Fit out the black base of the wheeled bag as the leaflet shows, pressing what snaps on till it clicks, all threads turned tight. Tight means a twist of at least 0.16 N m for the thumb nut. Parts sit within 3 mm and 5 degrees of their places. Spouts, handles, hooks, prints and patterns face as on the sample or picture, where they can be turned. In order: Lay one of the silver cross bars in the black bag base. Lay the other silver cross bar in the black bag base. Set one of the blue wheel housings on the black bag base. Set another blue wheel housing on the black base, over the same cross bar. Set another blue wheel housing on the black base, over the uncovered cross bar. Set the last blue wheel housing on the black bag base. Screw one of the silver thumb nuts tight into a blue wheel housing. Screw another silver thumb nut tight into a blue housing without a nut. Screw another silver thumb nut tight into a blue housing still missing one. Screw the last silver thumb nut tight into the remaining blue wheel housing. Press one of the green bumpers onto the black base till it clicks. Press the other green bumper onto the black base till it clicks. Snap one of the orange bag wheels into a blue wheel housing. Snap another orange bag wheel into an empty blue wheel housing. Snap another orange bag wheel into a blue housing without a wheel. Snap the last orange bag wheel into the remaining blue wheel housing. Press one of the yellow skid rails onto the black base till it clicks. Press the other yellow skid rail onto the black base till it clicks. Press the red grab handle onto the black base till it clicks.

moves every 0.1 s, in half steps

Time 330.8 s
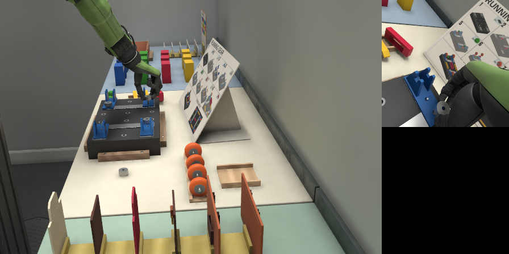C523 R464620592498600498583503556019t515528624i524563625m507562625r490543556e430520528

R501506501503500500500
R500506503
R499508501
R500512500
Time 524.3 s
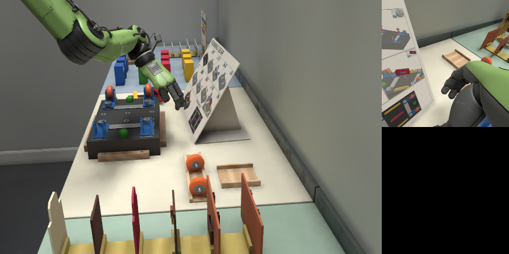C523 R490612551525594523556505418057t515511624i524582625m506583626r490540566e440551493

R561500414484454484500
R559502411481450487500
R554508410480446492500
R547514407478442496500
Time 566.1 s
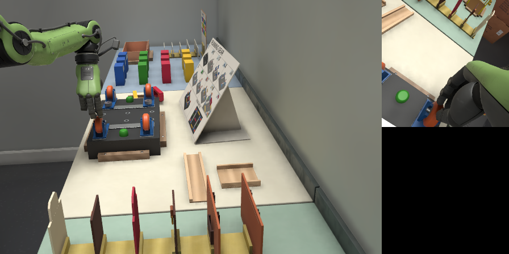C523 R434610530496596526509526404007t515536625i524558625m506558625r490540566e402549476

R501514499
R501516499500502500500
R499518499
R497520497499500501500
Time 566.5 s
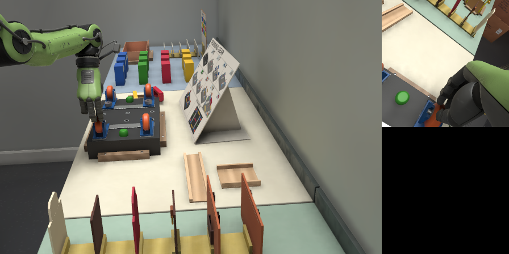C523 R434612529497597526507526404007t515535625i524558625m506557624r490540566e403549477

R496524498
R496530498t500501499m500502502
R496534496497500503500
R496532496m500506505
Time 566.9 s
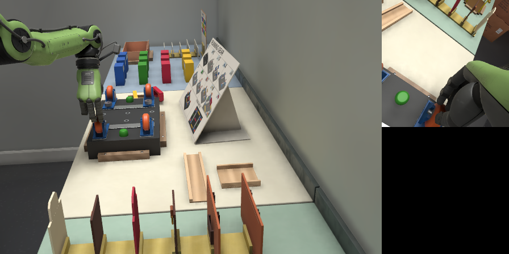C523 R434613529497597526507526404009t515531625i524558625m506553621r490540566e403548477

Rt500506498m500508506
Rt500508498i499498499m500507504
Rt501511497i499497499m500504503r500500498
Rr500500497
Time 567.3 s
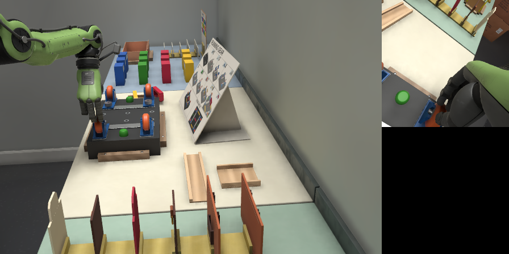C523 R434613529497596526507526404009t515532624i523557625m506554621r490540565e403548478

R496534496
R496538496r500500498
hold
R504506507499500501500
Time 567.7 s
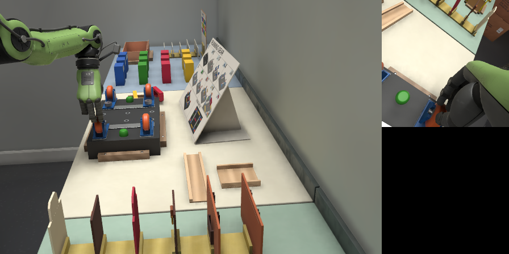C523 R434613529497596527507527404009t515532624i523557625m506554620r490540562e403548478

hold
Ri500497499
hold
hold
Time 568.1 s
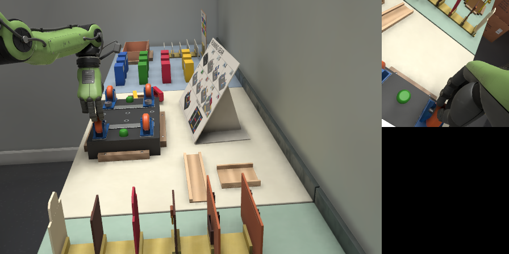C523 R435612530497597526507526404002t515538623i523555624m506556622r490540562e403548478

Rt501502500i500501501m500503503
R501510501t500492502i500511502m501511504r500500502
Rt500480502i500521502m501521504r500500503
Rt500476501i500522500m501524504r500500503
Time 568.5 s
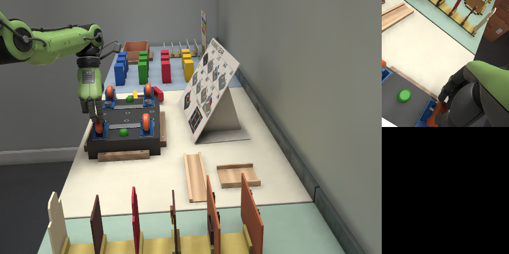C523 R435612530497597526507526404025t515525625i524570626m506561621r490540565e403548478

Rt500482499i500515499m500526504r500500502
Rt500492499m500520502
Rt500497500m500504500
Rm500498500
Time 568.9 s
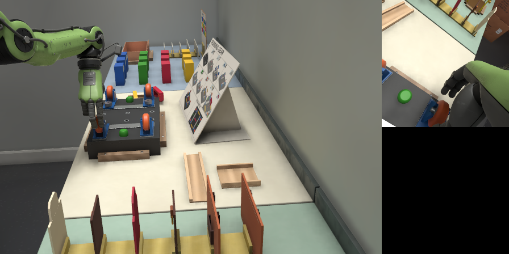C523 R435614530496597526507526404055t515513624i524581625m506584625r490540566e403548478

Rm500496500
R499500501
R500498500
R500494500
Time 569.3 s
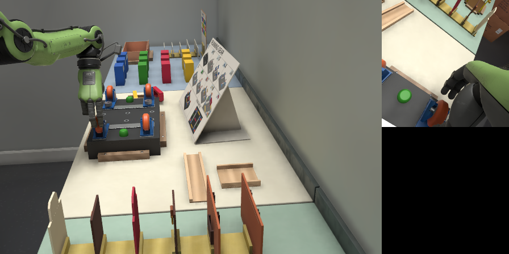C523 R435613530496597526507526404053t515513624i524581625m506581625r490540566e403548478

R497492500
R494496503
R494502503
R496510501
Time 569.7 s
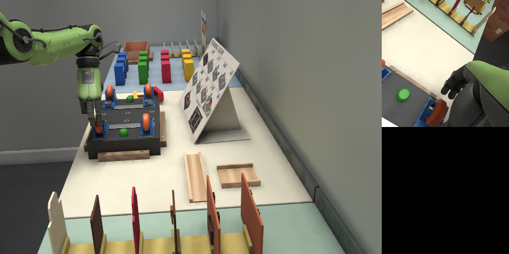C523 R434613530496597526507526404053t515513624i524581625m506581625r490540566e402548478

R497518500
R500520500
R500520500
R499522501
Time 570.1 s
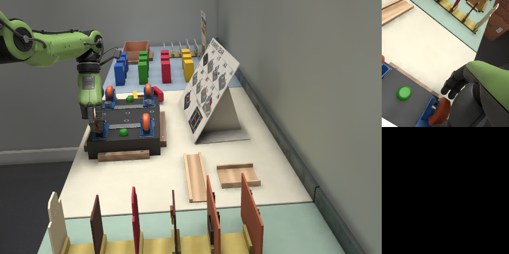C523 R434617530496596526507526404053t515513624i524581625m506581625r490540566e402547479

R499520501500500500500
R500514500
R500510500
R500506500500500500500
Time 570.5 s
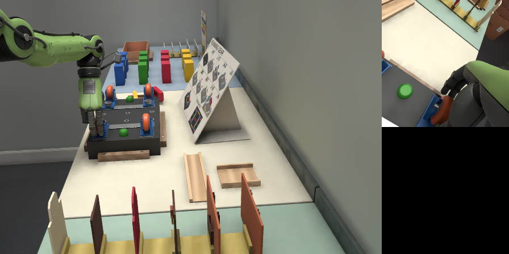C523 R434620530496596526506527404054t515512624i524581625m506581625r490540566e402547480

hold
hold
R501496499i500497500m500497500
R501494499i500495500m500495500
Rt501500500i500495500m500495500
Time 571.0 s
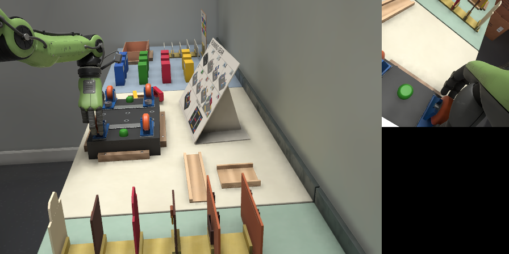C523 R434619530496596526507526404051t515512625i524578625m506578625r490540566e402547480

Rt500499500i500495500m500495500
Rt500499500i500495500m500495500
Rt500500499i500495500m500495500
Ri500495500m500500499
Rt500504500i500499500m500499499
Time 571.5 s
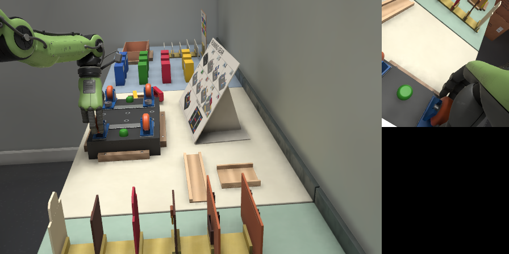C523 R434619530496596526506526404046t515511624i524572626m506573625r490540566e402547480

Rt500508500i500499499m500497499r500500497
R500496503
R499492501t500507500i499496500m500495500r500500497
R500488500i499496500r500500497
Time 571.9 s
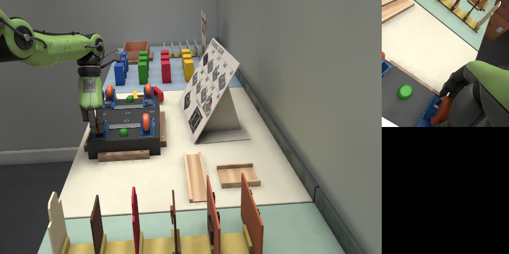C523 R434619530496596526507526404044t515514624i524573625m506574626r490540563e402547480

R500486500m500494499
Rm500494498r500500497
hold
Rr500501498
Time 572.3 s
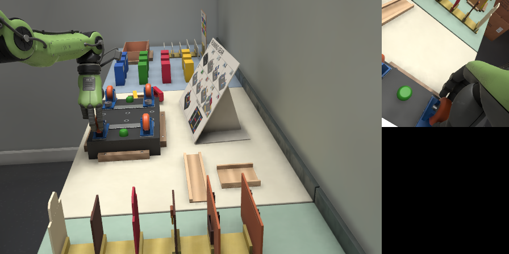C523 R434617530496596526507526404043t515515625i524573626m506574626r490541559e402547479

hold
Rt500503499m500496498
Rt500501500i500499500m500498500
Rt500499500i500501500m500501500r500499501
Rt500497500i500502500m500502500
Rt500496500i500503500m500503500
R499500499500500500500t500495500i500504500m500503500
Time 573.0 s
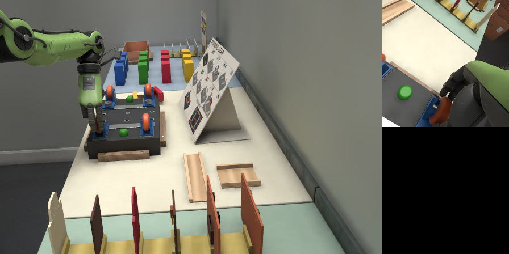C523 R434617530496596526507526404048t515513624i524575626m506577626r490540559e402547479

R499500499i499509499m500507499r500500503
Rt500499500i500506499m500505499r500500505
Rt500501500i500503500r500500505
hold
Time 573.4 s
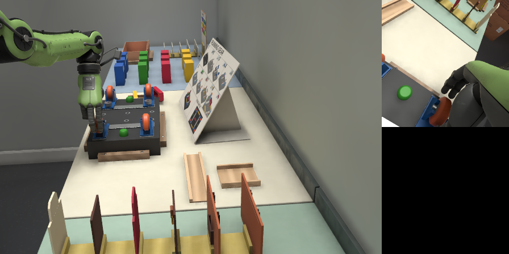C523 R434617530496596526507526404057t515510624i524583625m506583625r490540564e402547479

Rm500499500r500500502
hold
hold
R500486500
R503474497
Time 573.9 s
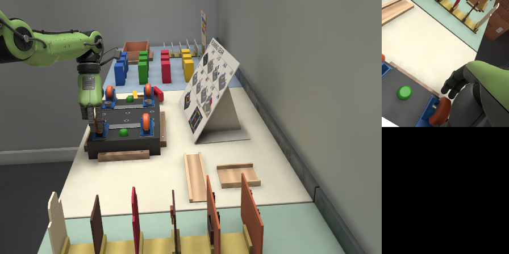C523 R434617530496596526507526404056t515511624i524583626m506582625r490540566e402547479

R521466481500494497500
R540464461502486493500
R556470442502480490500
R562476431501476489500
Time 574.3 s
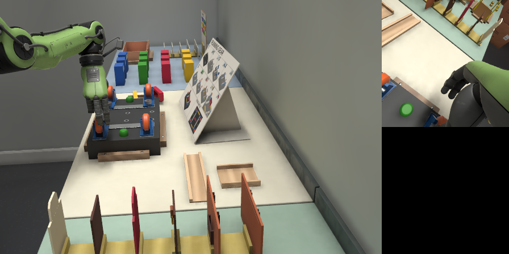C523 R441609523498596527517527405056t515511624i524583626m506582625r490540566e406552469

R561476427499472487500
R554470425498468486500
R545466427497466484500
R538464434495466486500
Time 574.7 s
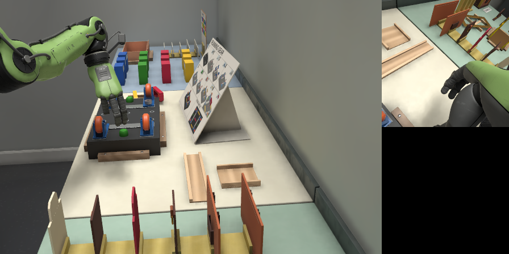C523 R453603508502597525540522411056t515511624i524583626m506582625r490540566e413555451

R525470450495474488500
R515480468496484493500
R506490486497492497500
R502498496
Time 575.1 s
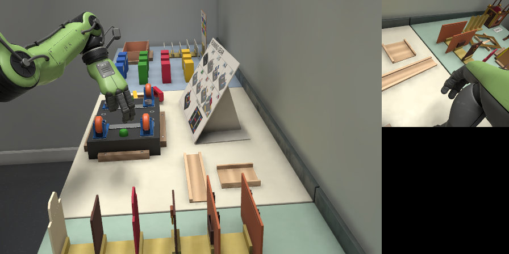C523 R457598500505597523554517417056t515511624i524583626m506582625r490540566e416555441

hold
hold
hold
hold
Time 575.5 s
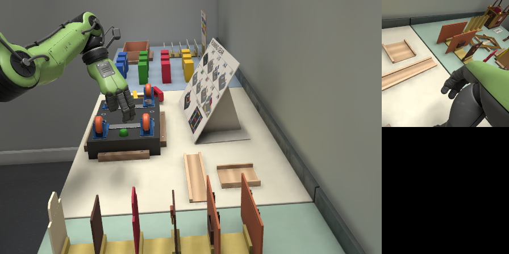C523 R457598500505597523554517418056t515511624i524583626m506582625r490540566e416555441

B500500504
B500500516
B500500533
R497498503 B500500549
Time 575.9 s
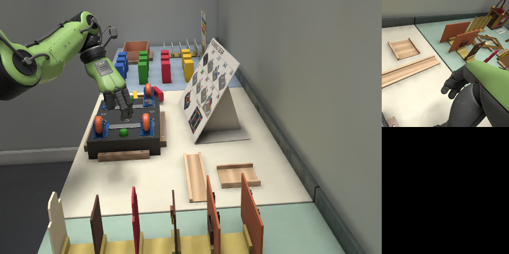C523 R454598506504597523558517420056t515511624i524583626m506582625r490540566e415555445

B500500561
R498500504 B500500567
B500500568
B500500563
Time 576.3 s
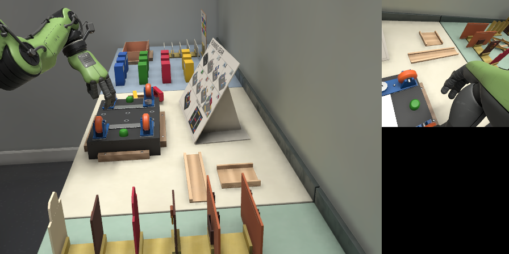C523 R436598529499597524572517432056t515511624i524583626m506582625r490540566e410555462

B500500554
B500500541
R501500497 B500500524
B501500508
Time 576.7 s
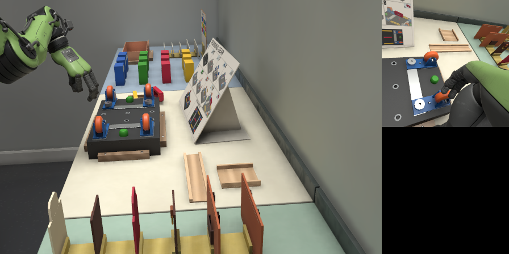C523 R422598542496597523580517442056t515511624i524583626m506582625r490540566e405555472

R503500497 B505500500
B512500498
R499500503 B520500499
B528500500
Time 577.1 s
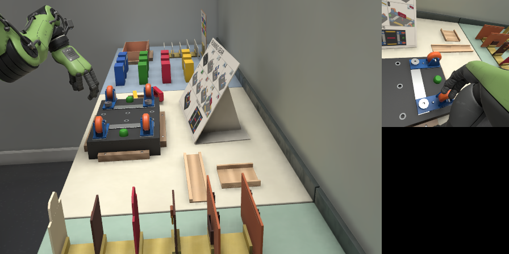C523 R422598545496597524580517442056t515511624i524583626m506582625r490540566e405555476

B535500500
B541500500
B546500501
B552500501
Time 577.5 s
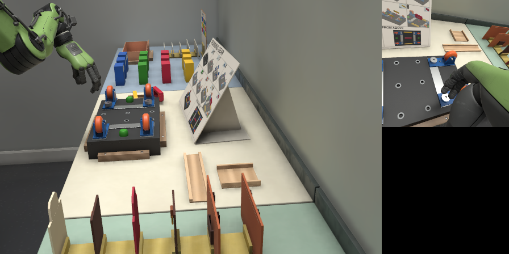C523 R421598563496597523580517442056t515511624i524583626m506582625r490540566e403555493

B558500501
B562500500
B565500500
B568500500
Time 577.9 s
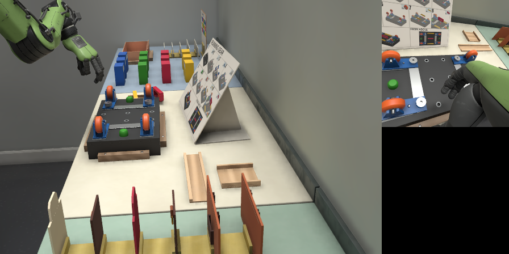C523 R418598589496597523580517442056t515511624i524583626m506582625r490540566e401555519

B571500501
B572500501
B573500501
B574500500
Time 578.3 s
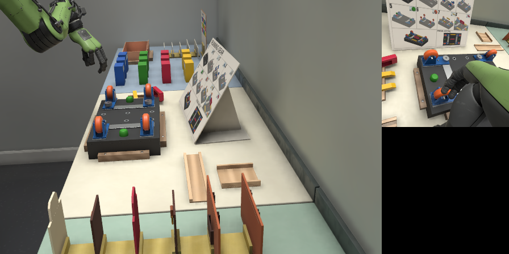C523 R415598620496597523580517442056t515511624i524583626m506582625r490540566e398555550

B572500500
B571500501
B568500501
B565500500
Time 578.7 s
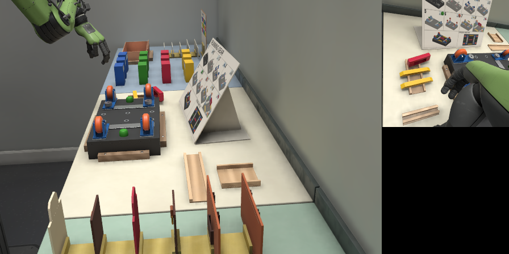C523 R412598651496597523580517442056t515511624i524583626m506582625r490540566e395555581

B562500500
B557500500
B552500501
B546500501
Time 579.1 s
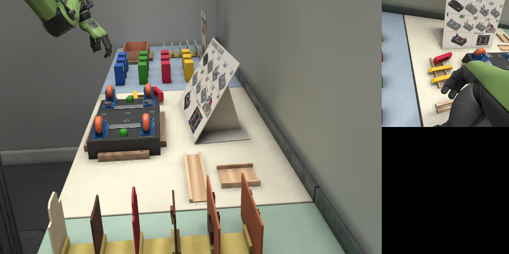C523 R410599676496597523580517442056t515511624i524583626m506582625r490540566e393555605

B540500500
B534500500
B527500500
B520500500
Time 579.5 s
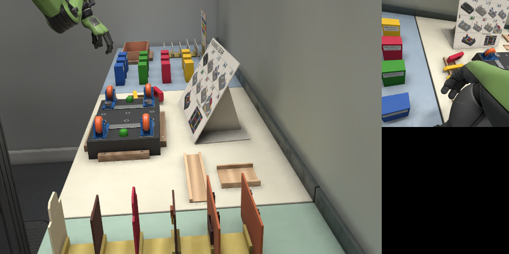C523 R408598691496597523580517443056t515511624i524583626m506582625r490540566e392555621

B512500500
hold
hold
hold
